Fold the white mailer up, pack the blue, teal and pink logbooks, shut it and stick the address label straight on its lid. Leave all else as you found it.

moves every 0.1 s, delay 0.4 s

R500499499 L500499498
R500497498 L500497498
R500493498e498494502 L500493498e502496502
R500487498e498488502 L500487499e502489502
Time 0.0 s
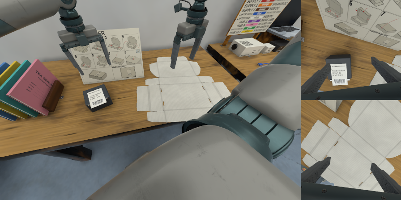C554 R543576367500600500582500557128e617494329 L431579361500600500582500557128e389523287 E465553

R500480498e498480502 L500480499e502482502
R500473498e498475502 L500474498e502476501
R500467499e498471501 L500467498e502472501
R500464499e498469500 L500464498e503469501
R500466499e498470501 L499466499e502470501
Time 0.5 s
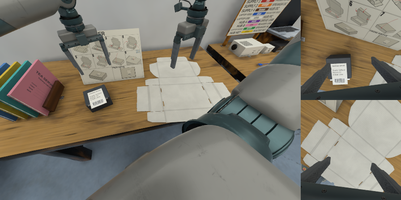C554 R543575367500600500582500557128e617493329 L431579361500600500582500557128e389522287 E465554

R500468498e498471501 L500468499e502472502
R500471498e498472502 L500472499e502474502
R500471499e498472502 L500472498e502474502
R500472499e498473503 L500473498e501474501
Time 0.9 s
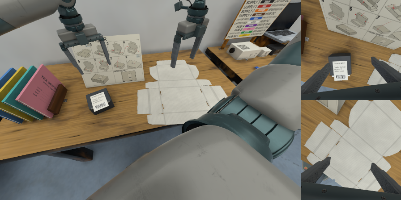C554 R543574367500600500582500557128e617492328 L431578361500600500582500557128e390520287 E465553

R500471499e498472502 L500471498e501473501
R499471498e498472502 L500470498e502473501
R499472498e498473502 L500472498e502474502
R500473498e499474502 L499473499e501475502
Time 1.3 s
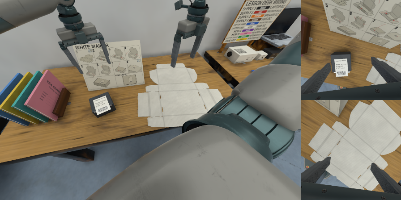C554 R543574367500600500582500557128e617492328 L431578361500600500582500557128e390520287 E465553

R500472498e499473502 L499472499e502474502
R500472498e499473502 L500472499e501474502
R500471498e498472502 L500471498e502473502
R500471498e498472502 L500471498e502473502
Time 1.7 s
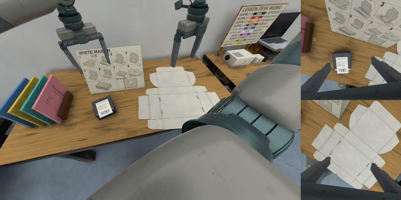C554 R543574367500600500582500557128e617494328 L431577361500600500582500557128e390521287 E465553

R500471499e498472502 L500471498e501473501
R500472499e498472503 L500472498e501474502
R500476499e498473504 L500476498e500475502
R500482498e499479504 L500482498e500481502
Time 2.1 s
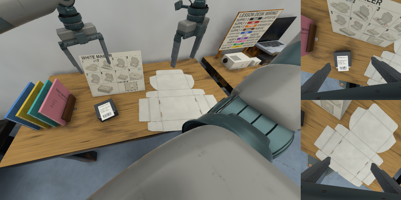C554 R543574367500600500582500557128e617494328 L431578361500600500582500557128e390522287 E465553

R500489498
hold
L499497499
hold
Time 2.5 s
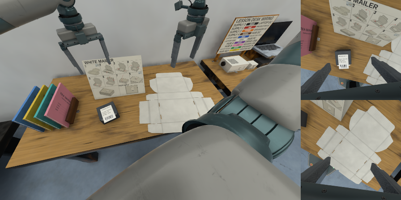C554 R543575367500600500582500557128e617493328 L432578361500600500582500557128e389521287 E465553

hold
hold
hold
hold
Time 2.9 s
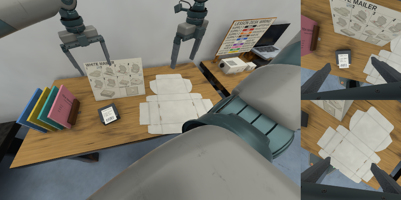C554 R543576367500600500582500557128e617494329 L431580361500600500582500557128e389523287 E465553

B497496494
B491489481
B484481467
B477473454
B472467443
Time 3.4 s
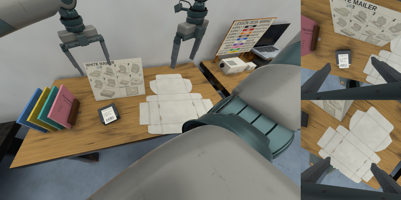C554 R543576367500600500582500557128e618494329 L432580361500600500582500557128e390523287 E465553

B467462435
B464459429
B463458426
B463459426
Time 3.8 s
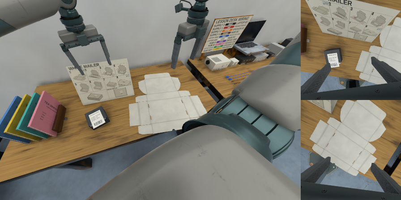C554 R543576367500600500582500557128e613495330 L432579360500600500582500557128e386522284 E465553

B464461430
B468464436
B473469445
B479475456
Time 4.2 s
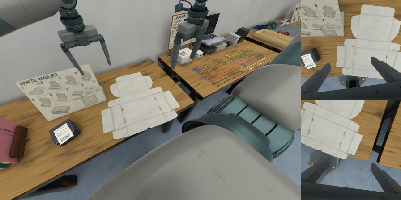C554 R543576367500600500582501557128e617495328 L431579360500600500582500557128e389522286 E465553

B486483470
B493491484
L496500498
hold
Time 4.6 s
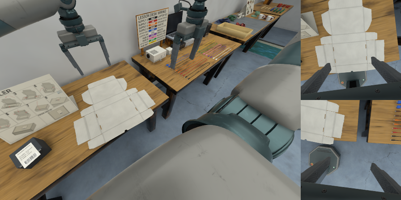C554 R542576367499600500582501557128e615494329 L430579361499600500582501557128e387523287 E465553

hold
hold
R504499498
hold
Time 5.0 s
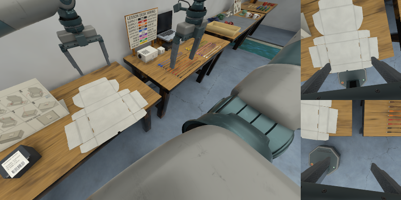C554 R542576367500600500582500557128e617494329 L431580361500600500582500557128e390523287 E465553

hold
hold
hold
hold
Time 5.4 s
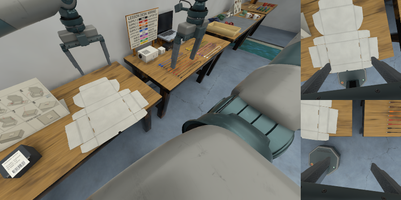C554 R543576367500600500582501557128e617495328 L432579361500600500582500557128e389523287 E465553

hold
hold
L500499498 E510498
E535493
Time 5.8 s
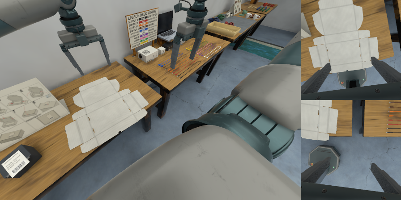C554 R543576367500600500582500557128e618494328 L431579361500600500582500557128e390523287 E465553

E568487
E597482
E610480
E602482
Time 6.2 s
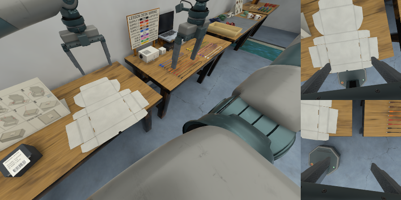C553 R548576365500600500584500554128e621495323 L437580363500600500584500554128e392523292 E467553

E575486
hold
hold
hold
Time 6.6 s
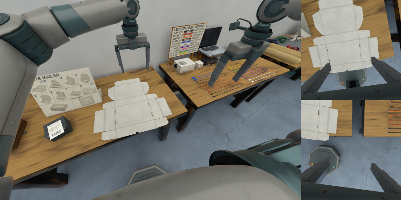C549 R599577332500600500599500514128e648496264 L496581376500600500599500514128e426524330 E492549

hold
hold
hold
hold
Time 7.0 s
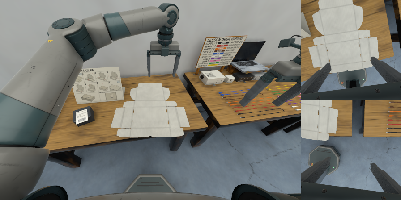C547 R612578317500600500600500500128e651496242 L517582375500600500600500500128e441525339 E500547

hold
L499500500501501500500
L499501502502502500500
L500502505504504499500
L501504508506506499500
L502505511508508499500
L503506513510511499500
L504507516513513499500
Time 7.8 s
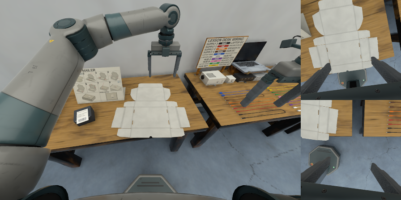C547 R612578316500600500600500500128e651496242 L518582376500600501600500498128e441525339 E500547

L506507518515516499500
L509506520517518499500
L511505521519521499500e493510502
L514503522520523499500e491512502
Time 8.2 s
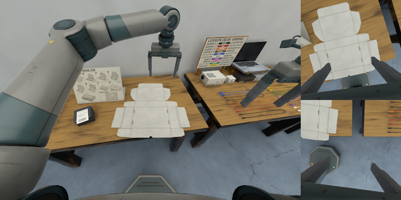C547 R612578316500600500600500500128e651496242 L519584379501600509599500489128e439526339 E500547

L517501521522526499500e492514503
L521497520524529500500
L525494517527531501500
L529490513529534501500e489513502
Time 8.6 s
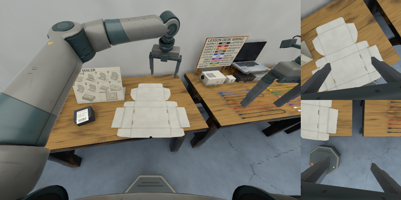C547 R612578316500600500600500500128e651496242 L522586386506596527595503469128e437528340 E500547

L533486507530537501500e487515502
L537481501532539502500e486518502
L540475495535541502500e483516501
L542469488538543502500e482520501
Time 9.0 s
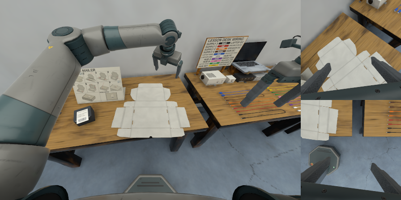C547 R612578316500600500600500500128e651496242 L530585393520584550578517440128e434531340 E500547

L542463481541544502500e477520500
L539455474544545502500e473523499
L533449468548545502500e469529498
L524444464553543502500e465530496
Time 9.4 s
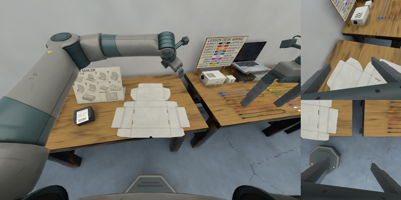C547 R612578316500600500600500500128e651496242 L543579393543564563546545423128e429536341 E500547

L514442460557540501500e464532495
L504442456560537501500e463532493
Re500498503 L494446452563534502500e461530490
Re499501503 L486454447565531503500e461528489
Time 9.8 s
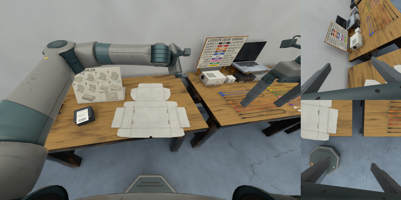C547 R612578316500600500600500500128e651496242 L553566386570538561513576437128e420542340 E500547

L480462442566528503500
L476474435567527504500
L472488430566526506500
L469504425566527508500
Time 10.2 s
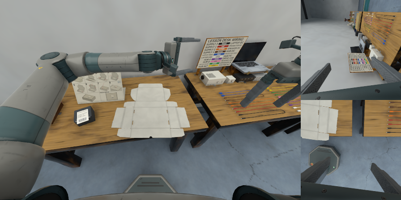C547 R612578316500600500600500500128e652497242 L555549373591506542496600496128e408551338 E500547

L466519424564527510500
L462533426562528511500
L457546432560528513500
L452557439557529515500
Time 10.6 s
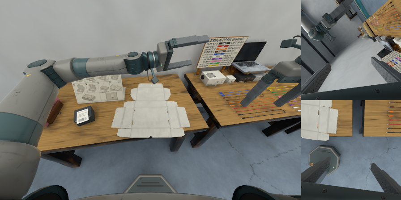C547 R613578316500600500600500500128e652497242 L547541350599491507501571571128e396554333 E500547

L446565448554529517500
L441569459551529519500e476489485
L436571470548528520500e478490485
L432570481545528521500e478490485
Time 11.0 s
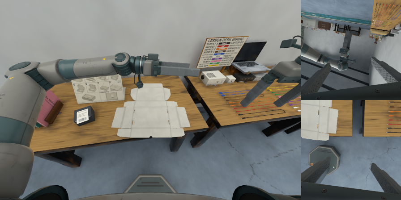C547 R613578316500600500600500500128e652497242 L537551330598506480518520596128e386552328 E500547

L428568491542527522500e480488485
L426563499539526523500e482489486
L425556506535524523500
L425549511532522523500
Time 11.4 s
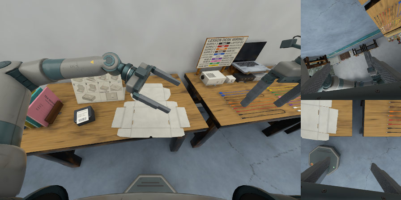C547 R613578317500600500600500500128e652497242 L516576317582545464551470580128e378549323 E500547

L426542516528520523500
L429535519525519522500e487494488
L432528520522517522500
L436522520520515521500
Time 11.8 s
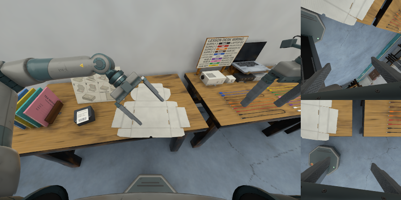C547 R613578317500600500600500500128e652497242 L496593317562572468575458551128e371546318 E500547

L441516519517513520500
L447511517515511518500
L453508515512509516500e493498493
L460505513510508513500
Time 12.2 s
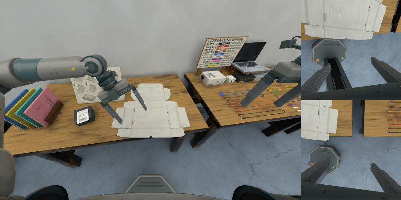C547 R613578317500600500600500500128e652497242 L472606324535592483593469520128e367544313 E500547

L466503511508506511500
L473501509506505509500
L480500506505503507500
L488500503503502505500
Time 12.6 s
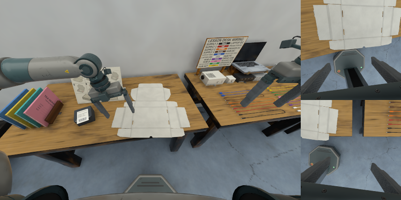C547 R613578317500600500600500500128e652497242 L458609329518598493598482507128e364543310 E500547

L493500501
hold
hold
hold
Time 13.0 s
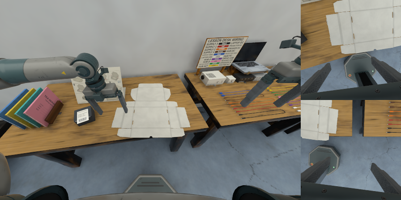C547 R613578317500600500600500500128e652497242 L450610332508600499600492500128e362542309 E500547

hold
hold
hold
L499498498
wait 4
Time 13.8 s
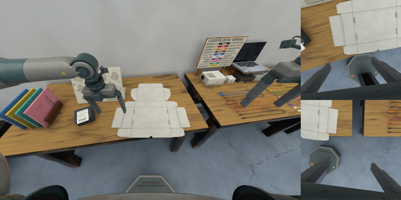C547 R613578317500600500600500500128e652497242 L449610332507600500600493500128e362542309 E500547

hold
R500500500501499500500
R501501503502499500500
R503503506504498500500
R505505510506496499500e502505500
R507506514508495499500e503506498
R508507517510493499500e504508497
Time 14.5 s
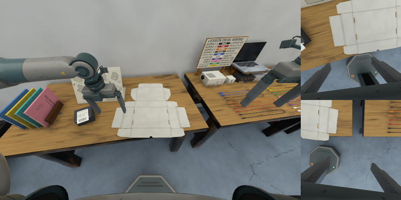C547 R613578317500600501600500500128e652497242 L449609332507600500600493500128e362542309 E500547

R509508521512492498500e506511497
R510509524513490498500e508513496
R510509527515488497500e508515496
R510509530517487497500e509518495
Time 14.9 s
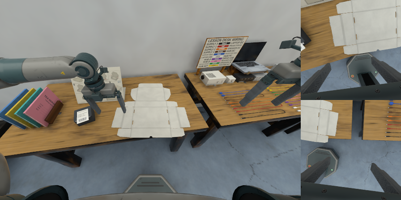C547 R615580320500600506600500504128e653499241 L449609332507600500600493500128e362542309 E500547

R509509533519485496500e510520494
R507507536520483495500e511522494
R505506537522481494500e511525495
R501503539523479493500e512527494
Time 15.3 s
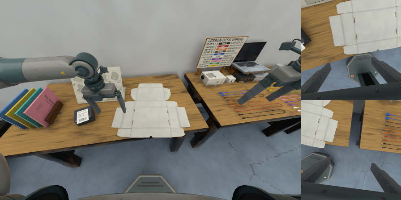C547 R618583328501598521599496515128e656504239 L449609332507600500600493500128e362542309 E500547

R496501539525477493500e511529495
R491498539526475491500e511531496
R485495538527473490500e511533497
R479491537529472489500e511536498
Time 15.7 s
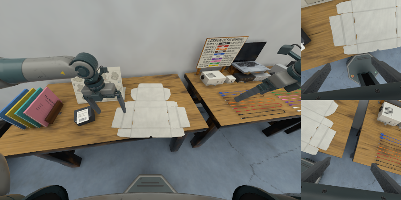C547 R620586342499590544593484534128e659511237 L449609332507600500600493500128e362542309 E500547

R473486535530470488500e510538500
R467482532532469486500e510539500
R462476528534468484500e509542502
R457471524536468482500e508543504
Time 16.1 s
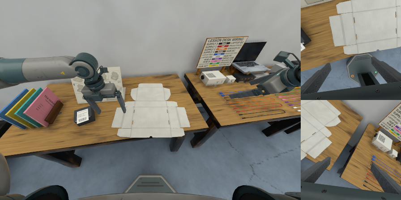C547 R618586353493577564580466549128e663521236 L449609332507600500600493500128e362542309 E500547

R452467518538468480500e507545506
R447465512539467479500e505546510
R440464505541467477500
R434466497542467476500
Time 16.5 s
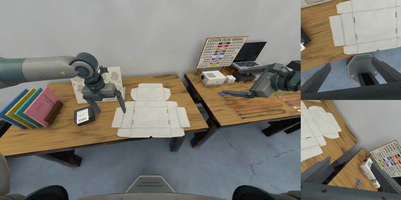C547 R606579365476550583550433555128e665533236 L449609332507600500600493500128e362542309 E500547

R428470487544467475500
R424475477544466474500
R421481468545465473500
R419488459546465472500
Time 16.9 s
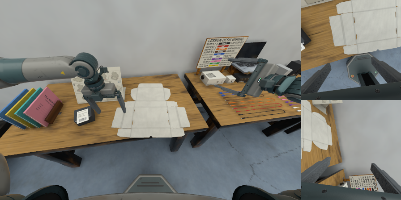C547 R592569368457525587518408535128e667546239 L449609332507600500600493500128e362542309 E500547

R419497451547465472500e493531534
R422507445547464473500e491527538
R426517440547464473500e489523540
R432526437547463473500e488520542
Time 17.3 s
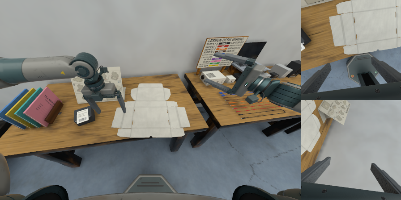C547 R568562362430502572484402488128e666558247 L449609332507600500600493500128e362542309 E500547

R440535436547463473500e486515544
R449544438547463474500e485513544
R459551441546463474500e484509544
R470557446544463474500e483505544
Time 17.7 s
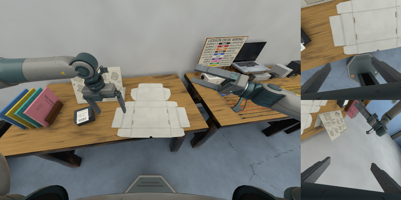C547 R543564345408498540473430434128e663566258 L449609332507600500600493500128e362542309 E500547

R480561453543463474500e482501544
R490563461541463475500e482497543
R499564470539464475500e481494542
R508563479537465475500e481491540
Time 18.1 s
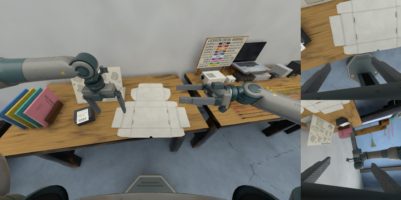C547 R527578326401515504493479402128e659569271 L449609332507600500600493500128e362542309 E500547

R515559488535466475500e482488538
R521555496533467476500e481487536
R525550503531469476500e480487534
R528544510529471476500e482485531
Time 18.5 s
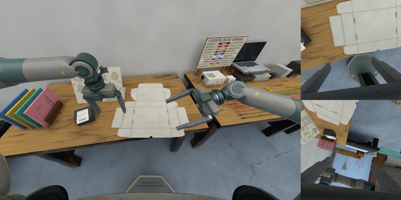C547 R524600313415549478537524410128e653568284 L449609332507600500600493500128e362542309 E500547

R530537515527473477500e481485529
R531531519524474478500e482485527
R530525522522476479500e483483525
R529519523519479480500e485484522
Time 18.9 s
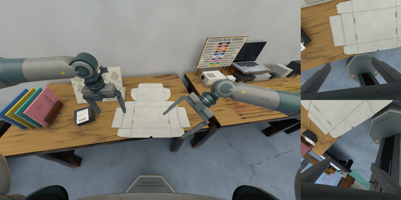C547 R530615313437573474568536437128e648564294 L449609332507600500600493500128e362542309 E500547

R528514524518481482500e485485519
R525510523515484483500e487487517
R522506522514486485500e488487515
R519503519511488487500
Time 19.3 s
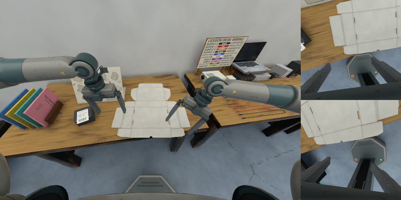C547 R541626320466592483591529472128e643559301 L449609332507600500600493500128e363542309 E500547

R516501517509490489500
R513500513507492491500
R510500510506495494500
R506500506504497496500
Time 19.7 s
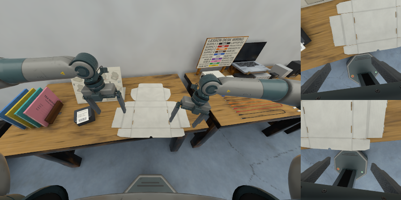C547 R548629326482598492598517489128e640555306 L449609331507600500600493500128e363542309 E500547

R503499503
hold
hold
R500499499
